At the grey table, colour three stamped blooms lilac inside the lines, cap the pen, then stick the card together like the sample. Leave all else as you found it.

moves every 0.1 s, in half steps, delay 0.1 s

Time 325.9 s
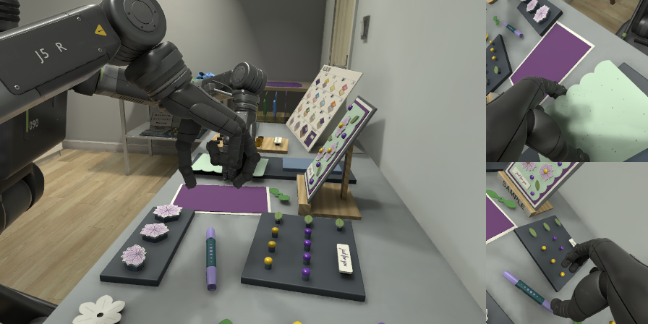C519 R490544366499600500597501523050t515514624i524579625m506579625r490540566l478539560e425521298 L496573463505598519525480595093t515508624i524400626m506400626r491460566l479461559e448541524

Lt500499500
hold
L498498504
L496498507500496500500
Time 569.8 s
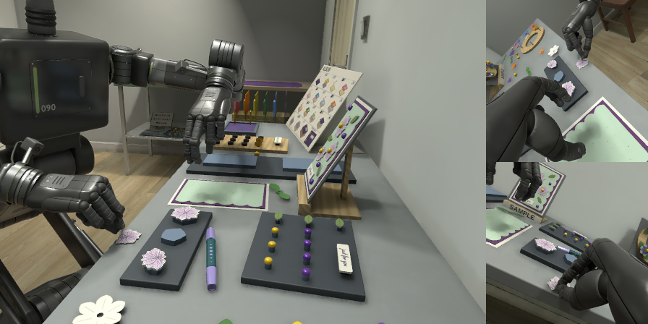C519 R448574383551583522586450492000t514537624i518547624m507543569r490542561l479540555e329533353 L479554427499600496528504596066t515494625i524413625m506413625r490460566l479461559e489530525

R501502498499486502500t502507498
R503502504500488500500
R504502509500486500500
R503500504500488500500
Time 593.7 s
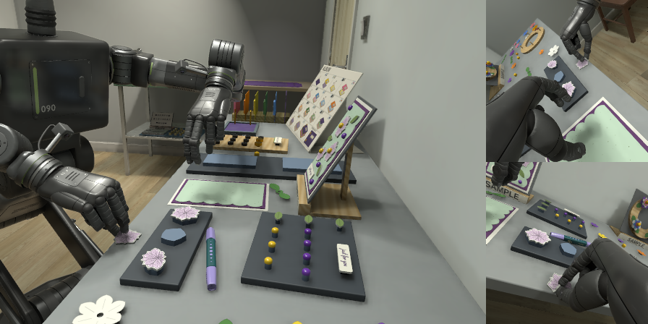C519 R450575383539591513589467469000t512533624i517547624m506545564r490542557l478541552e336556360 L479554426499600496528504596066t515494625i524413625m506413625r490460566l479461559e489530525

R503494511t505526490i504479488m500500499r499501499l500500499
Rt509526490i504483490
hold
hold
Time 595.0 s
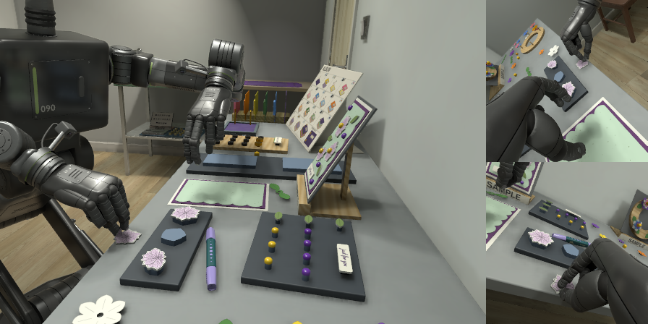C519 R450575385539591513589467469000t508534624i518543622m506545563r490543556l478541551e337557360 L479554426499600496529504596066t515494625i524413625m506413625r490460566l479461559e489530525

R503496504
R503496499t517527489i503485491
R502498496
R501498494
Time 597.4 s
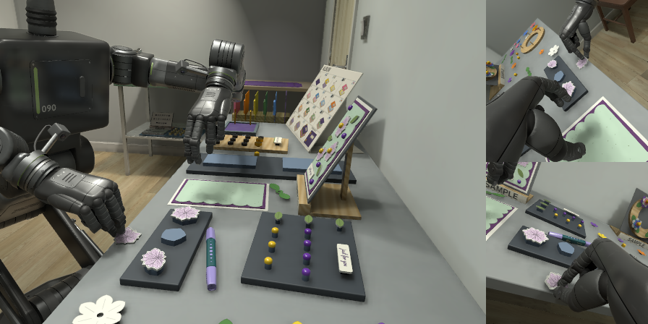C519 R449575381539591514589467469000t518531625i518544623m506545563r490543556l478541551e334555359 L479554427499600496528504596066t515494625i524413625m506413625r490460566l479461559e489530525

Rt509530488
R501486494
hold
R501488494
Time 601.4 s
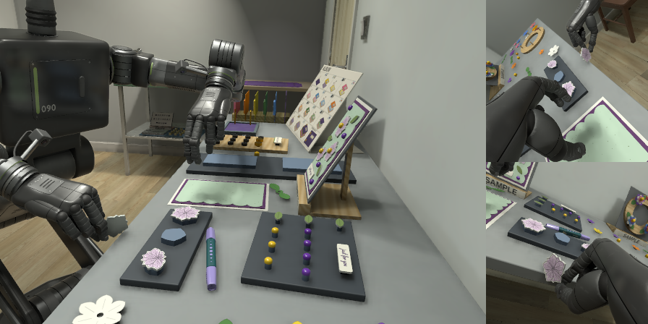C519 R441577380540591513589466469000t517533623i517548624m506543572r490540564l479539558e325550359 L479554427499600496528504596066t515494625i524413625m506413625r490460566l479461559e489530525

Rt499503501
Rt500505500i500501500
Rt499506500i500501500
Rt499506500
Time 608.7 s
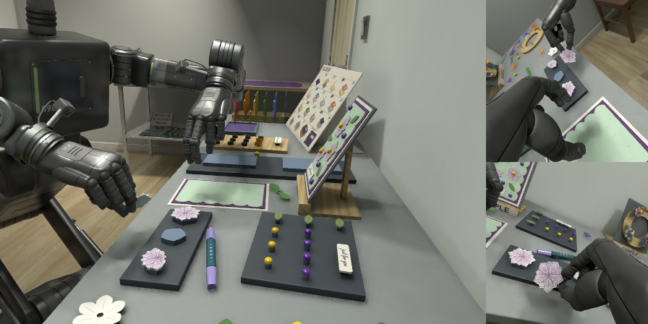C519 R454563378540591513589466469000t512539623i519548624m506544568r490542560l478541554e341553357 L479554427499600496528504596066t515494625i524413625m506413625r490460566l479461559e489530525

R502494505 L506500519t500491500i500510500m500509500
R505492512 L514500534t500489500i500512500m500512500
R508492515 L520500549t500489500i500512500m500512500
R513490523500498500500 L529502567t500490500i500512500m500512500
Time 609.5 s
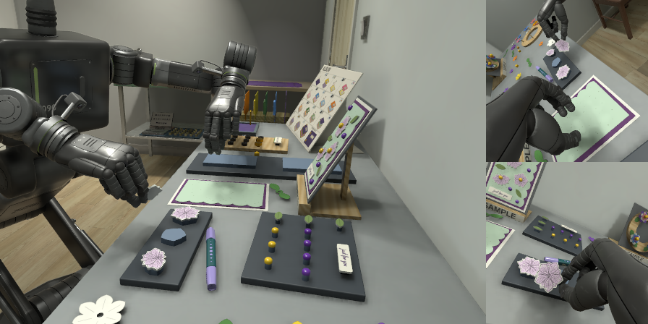C519 R459561385539591515590466472000t512539623i519548624m506544568r490542560l478541554e351555358 L489556447499600496528504596025t515474625i524434625m506434625r490460566l479461559e486531546

R531496541500486500500 L537504585t501495498i500505499m500504499e479490570
R532496539500486500500 L531502570t500498500i500501500m500501500
R533498540500486500500 L524502558t500499500
R532498539501486498500 L517502540
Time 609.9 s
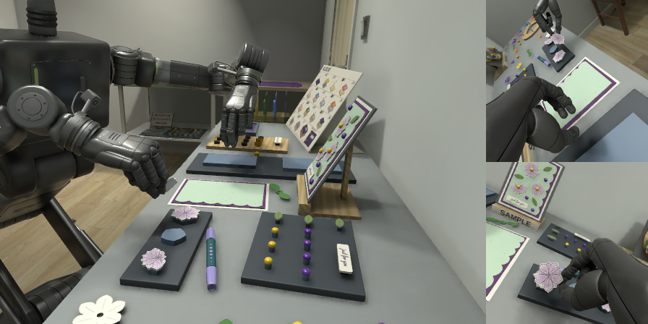C519 R466561393537591518592466480000t512539623i519548624m506544568r490542560l478541554e360557360 L496557463499600496528504596019t515470624i524437625m506436625r490460566l479461559e482530559

R533498542501486498500 L511500526
R532496539500486500500e542498510
R532496539500486500500e542494510 L500498504
R532498539498486499500 L497498501
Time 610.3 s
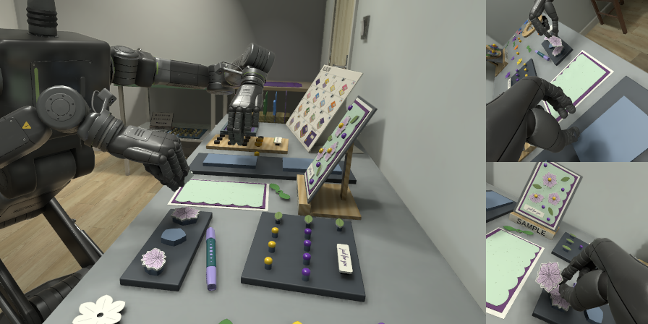C519 R473560402535591522594466490000t512539623i519548624m506544568r490542560l478541554e369557362 L498557468499600496528504596020t515471624i524436625m506436625r490460566l479461559e481529561

R533498542501486498500
R532498539501486498500
R532498539500486500500
R528498537500486500500
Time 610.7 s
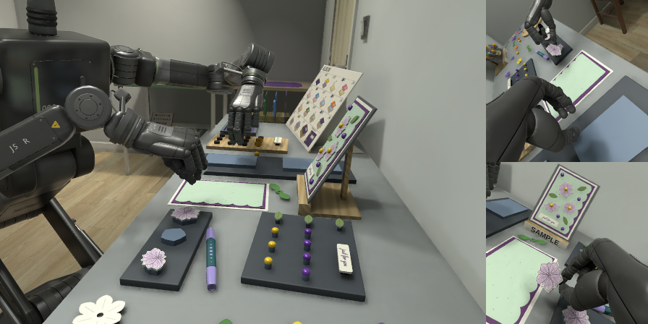C519 R480561410533591526594466499000t512539623i519548624m506544568r490542560l478541554e377557365 L498557468499600496528504596020t515471624i524436625m506436625r490460566l479461559e481530561

R527496534500488500500
R522496527500490500500
R518498523501492498500
R511498514501494498500
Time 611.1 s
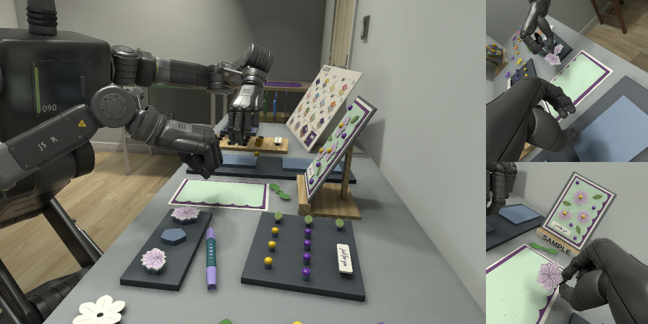C519 R485561417530591528594466507000t512539623i519548624m506544568r490542560l478541554e384556368 L498557468499600496528504596020t515471624i524436625m506436625r490460566l479461559e481529561

R506496510
Rt501501499
hold
hold
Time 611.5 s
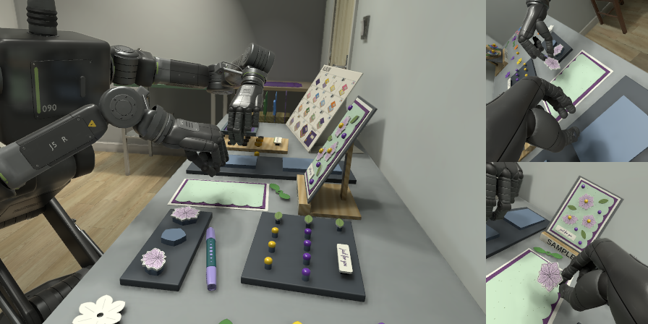C519 R487560419530591529594466509000t512539622i519548624m506544568r490542560l478541554e385556369 L498557468499600496528504596020t515471624i524436625m506436625r490460566l479461559e481529561

hold
hold
hold
R495498497 L496496498
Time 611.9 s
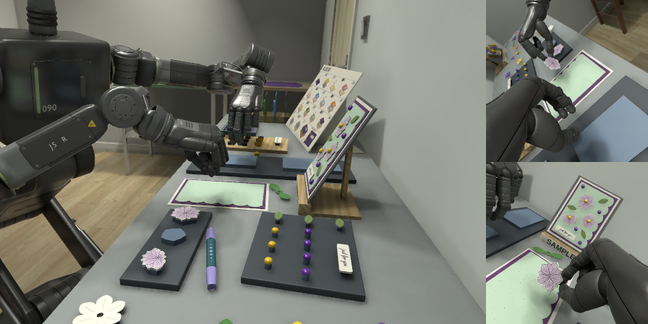C519 R487560418531591529594466509000t512538622i519548624m506544568r490542560l478541554e385556369 L498557468499600496528504596020t515471624i524436625m506436625r490460566l479461559e481529561

hold
hold
Rt502503500 L496498498
hold
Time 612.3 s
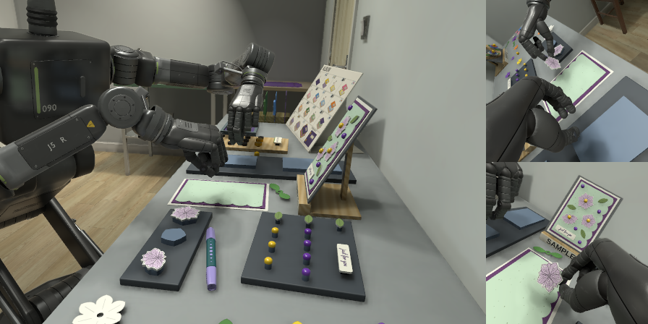C519 R486560418531591529594466509000t512538622i519548624m506544568r490542560l478541554e384556369 L498557468499600496528504596020t515471624i524436625m506436625r490460566l479461559e481529561

hold
hold
hold
hold
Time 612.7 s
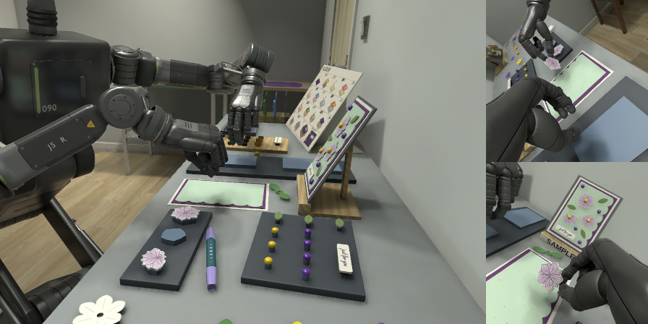C519 R487560418531591529594466509000t512539623i519548624m506544568r490542560l478541554e384556369 L498557468499600496528504596020t515471624i524436625m506436625r490460566l479461559e481530561

hold
hold
hold
hold
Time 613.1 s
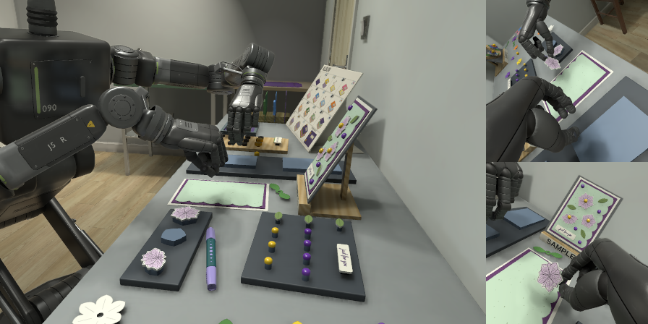C519 R487560418531591529594466509000t512539623i519548624m506544568r490542560l478541554e384556369 L498557468499600496528504596020t515471624i524436625m506436625r490460566l479461559e481530561

hold
hold
R496500500
R493504501
R490512502
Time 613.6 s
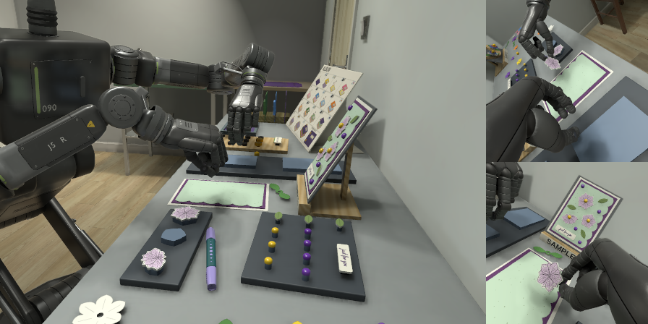C519 R486561418531591529594466509000t512539623i519548624m506544568r490542560l478541554e384557369 L498557468499600496528504596020t515471624i524436625m506436625r490460566l479461559e481530561

R487516503
R485522503
R485524503
R487524504
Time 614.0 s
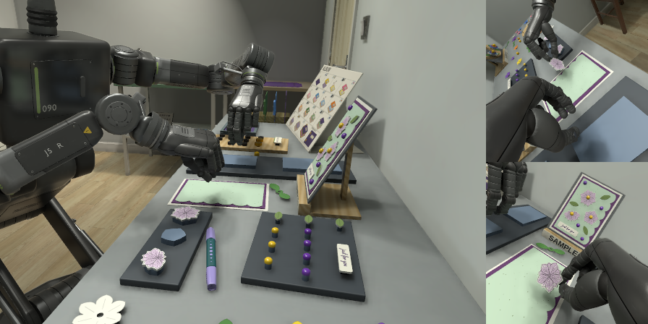C519 R484565419531591529594466509000t512539623i519548624m506544568r490542560l478541554e381559369 L498557468499600496528504596020t515471624i524436625m506436625r490460566l479461559e481530561

R489524503
R493520501t501502499
R496516500
R498510499
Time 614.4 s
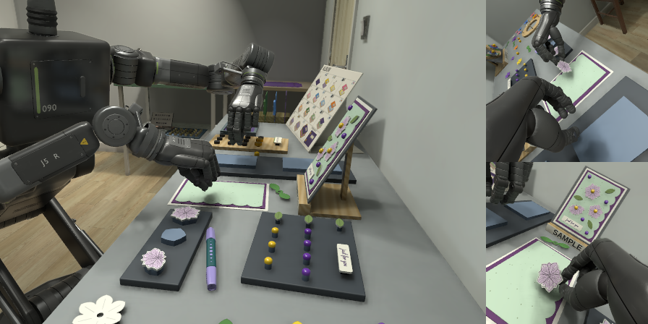C519 R483570419531591529594466509000t512539622i519548624m506544568r490542560l478541554e379562370 L498557468499600496528504596020t515471624i524436625m506436625r490460566l479461559e481530561

R498504499
hold
hold
hold
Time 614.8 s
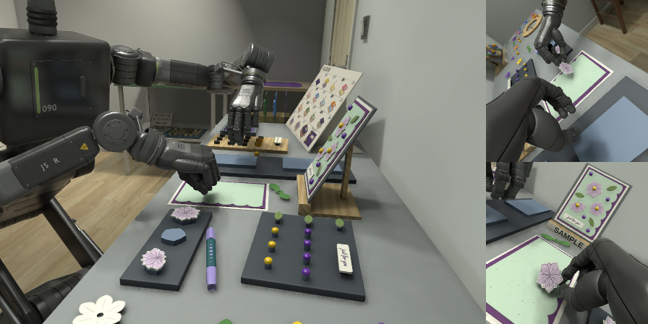C519 R483571419531591529594466509000t512539622i519548624m506544568r490542560l478541554e379562370 L498557468499600496528504596020t515471624i524436625m506436625r490460566l479461559e481530561

hold
hold
hold
hold
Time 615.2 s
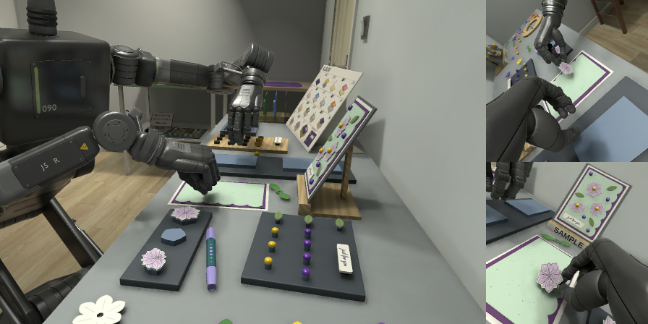C519 R483571419531591529594466509000t512539622i519548624m506544568r490542560l478541554e379562370 L498557468499600496528504596020t515471624i524436625m506436625r490460566l479461559e481530561

hold
hold
hold
R497502501t502502500
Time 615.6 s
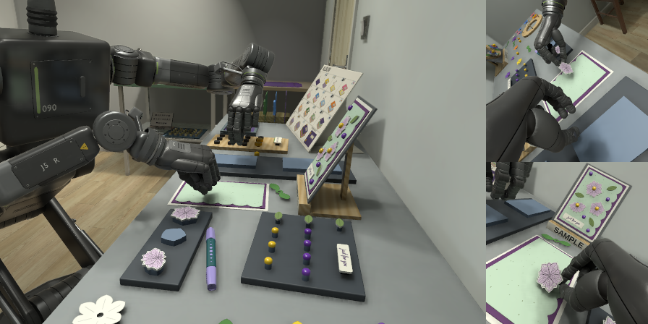C519 R483571419531591529594466509000t512539622i519548624m506544568r490542560l478541554e379562370 L498557468499600496528504596020t515471624i524436625m506436625r490460566l479461559e481530561

R498504499
R498506499499498502500
R501504498498500504500
R504502500498500508500
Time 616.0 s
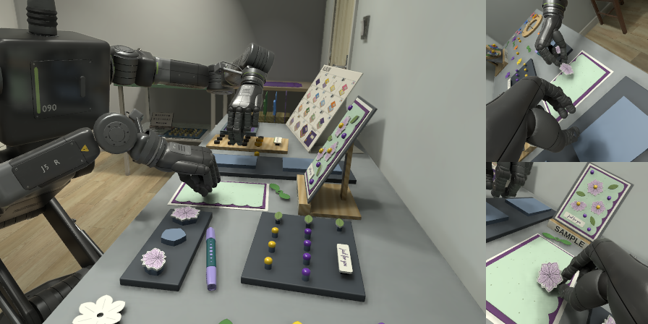C519 R483572419529591529594467509000t512539623i519548624m506544568r490542560l478541554e379562370 L498557468499600496528504596020t515471624i524436625m506436625r490460566l479461559e481530561

R507502499498500512500
R510502498499500515500
R510502498499500515500
R508500497500500513500
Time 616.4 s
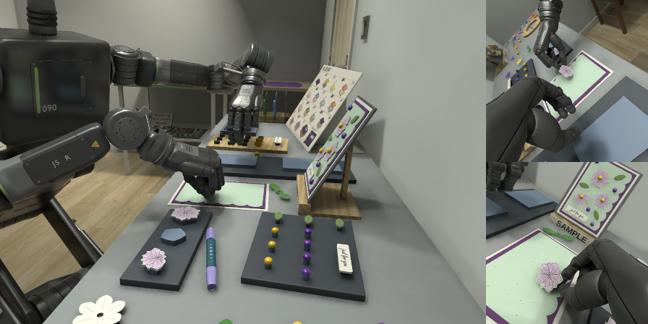C519 R485573419519594528597478510000t512539623i519548624m506544568r490542560l478541554e384559371 L498557468499600496528504596020t515471624i524436625m506436625r490460566l479461559e481530561

R507500499498500512500
R504500500498500508500
hold
hold
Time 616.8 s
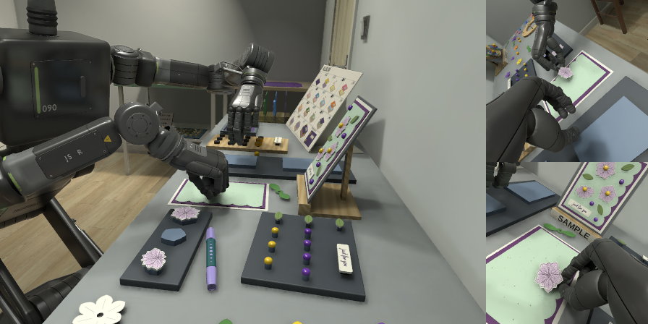C519 R486574419514595527598483510000t512539623i519548624m506544568r490542560l478541554e387557371 L498557468499600496528504596020t515471624i524436625m506436625r490460566l479461559e481530561

hold
R500500500501500503500
R503502499500500504500
R504504500500500504500
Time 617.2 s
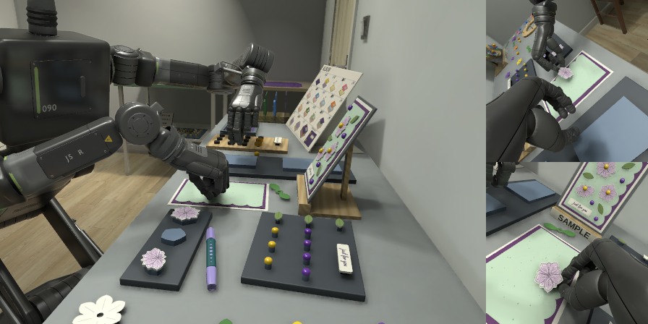C519 R486574419513595527598484510000t512539623i519548624m506544568r490542560l478541554e388557372 L498557468499600496528504596020t515471624i524436625m506436625r490460566l479461559e481530561

R504504500500500504500
R506504501499500506500
R506500501499500506500
R506500501499500506500
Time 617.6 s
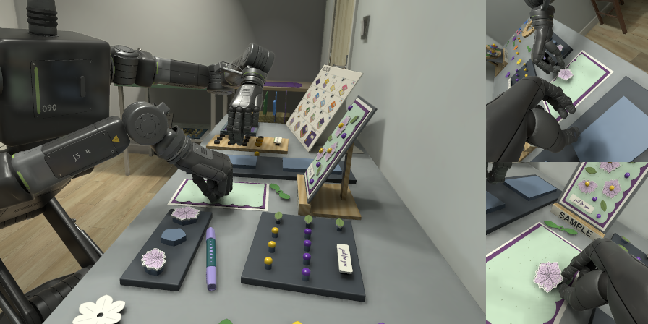C519 R488575419508596527599489510000t512539623i519548624m506544568r490542560l478541554e391556373 L498557468499600496528504596020t515471624i524436625m506436625r490460566l479461559e481530561

R504500500499500506500
hold
hold
hold
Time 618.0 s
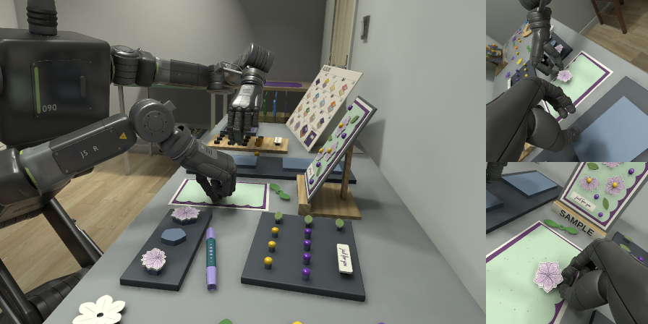C519 R489575419506596526599491510000t512539623i519548624m506544568r490542560l478541554e393555374 L498557468499600496528504596020t515471624i524436625m506436625r490460566l479461559e481530561

R498498499500496500500t502511496i502489495
R498496499500492500500t502504499i501496499m500500497r500501497l500501498
R498494499500490500500t501501500i498499500m500500498r500500498l500500498
R496494498501490498500i495503501m500500499r500500499l501500499
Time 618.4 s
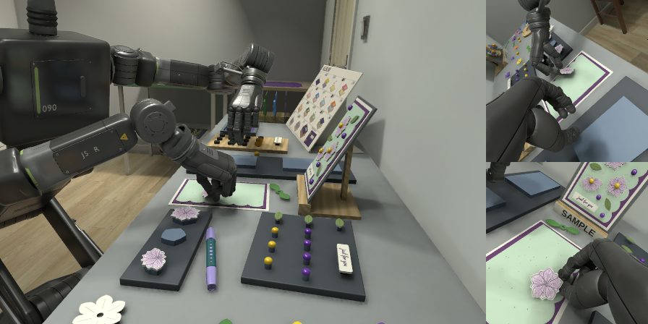C519 R489575419504596526599492514000t512541622i522546624m506544566r490542558l478541553e393554373 L498557468499600496528504596020t515471624i524436625m506436625r490460566l479461559e481530561

R496496498501488498500m500500501r500499501l501499501
R496498498500488500500t502500500m500500502
Rt502497500i500502500m500500503r500500502l500500502
Rt502493501i499510502m500500505r500498503l500500503
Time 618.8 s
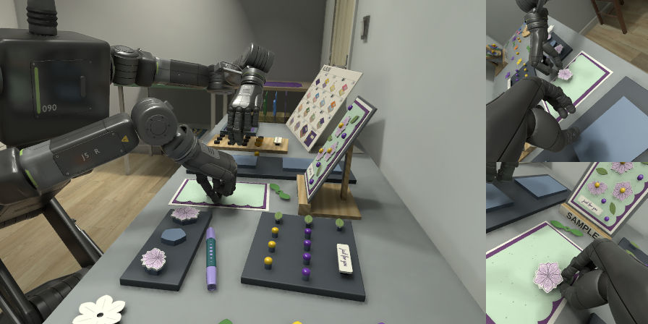C519 R488575419503596527597491521000t511540622i520548624m506544568r490541560l479540554e393554373 L498557468499600496528504596020t515471624i524436625m506436625r490460566l479461559e481530561

Rt502490501i498515502m500500506r500497504l500499503
Ri498514502m500500505r500498504
R496498498t501496501i498509501r500500502l500500502
Rt501500501i498504500r500501502l500500502
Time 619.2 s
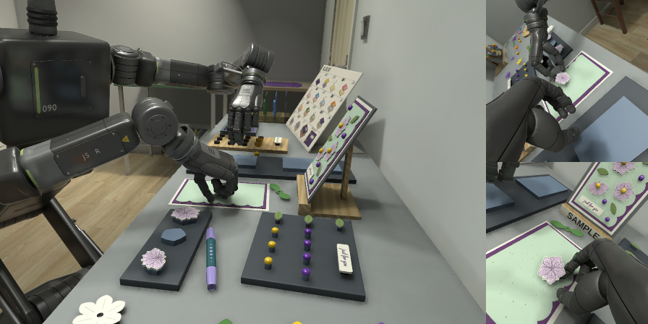C519 R488575419503596527597491521008t513531623i518563626m506544574r491539564l479539557e393554373 L498557468499600496528504596020t515471624i524436625m506436625r490460566l479461559e481529561

Ri498501499
Rt501502501i497499499
Rt502502500i498498499r500501501l500500501
Rt502503500i498497499
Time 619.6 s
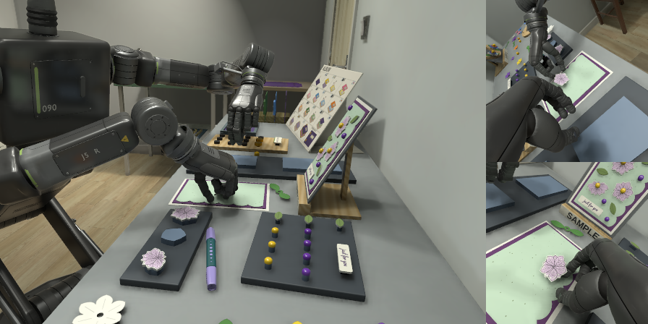C519 R488575419503596527597491521006t514532624i515563625m506544574r491540565l478539559e393554373 L498557468499600496528504596020t515471624i524436625m506436625r490460566l479461559e481529561

hold
Ri499497500
Rt501501500
hold
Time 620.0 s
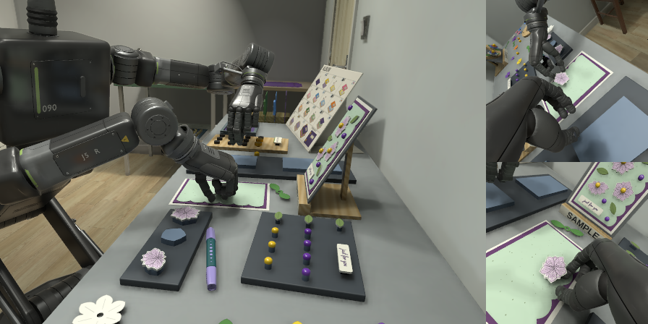C519 R488575419503596527597491521003t516534624i515560625m506544574r491541566l478539559e393554373 L498557468499600496528504596020t515471624i524436625m506436625r490460566l479461559e481530561

hold
hold
Rt500500501 Lt504498500i501495501m500499500
Lt527486497i502474501m500487504r500501505l500500501
Lt546468485i503447492m500454503r498491535l500501513
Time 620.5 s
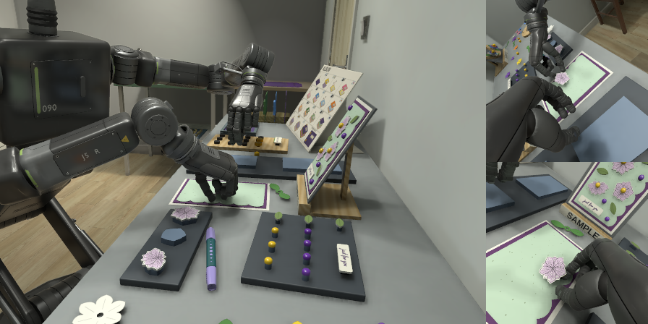C519 R488575419503596527597491521002t516535625i516560625m506544574r491541566l478539559e393554373 L498557468499600496528504596022t522468625i525429627m506433626r490460567l479461559e481530561

Rt500499500 Lt547451469i502435477m499427488r493449554l493479540
Lt522443457i501449475m498430476r493405533l481436538
Rt499498500 Lt497453462i500473481m498454474r494404498l480419513
Rt499498500 Lt488472477i500490491r498440477l484439490
